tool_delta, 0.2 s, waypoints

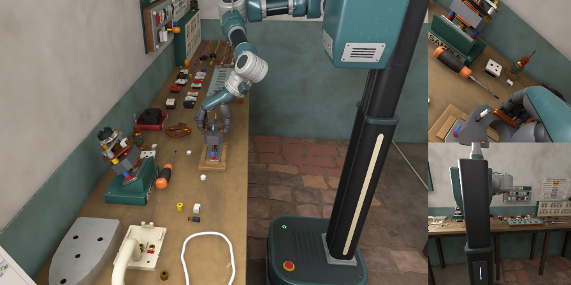R 1 476 882, 1 100 -2, -100 1 9, 52, tips 14 14 125, 20 81 125, 4 81 125, -13 81 122, -28 77 109. Base. Camera 1375, 0 51 86, 100 0 0

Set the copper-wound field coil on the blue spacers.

R500500513500500500485t502543486i500477496m501486497r500493499l500500500 B500500500
